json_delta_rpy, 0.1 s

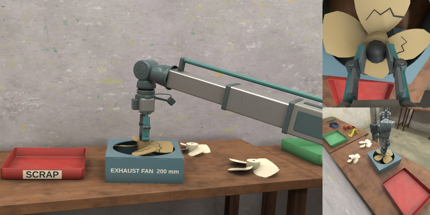R 549 -652 134, 0 0 -100, 10 100 0, 34. Base. Camera 1110 935 524, -36 -92 -17, -93 36 4

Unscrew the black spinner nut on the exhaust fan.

{"arm": {"rotation": {"roll": 0.0, "pitch": 0.0, "yaw": 12.1}, "grip": 0.01}}
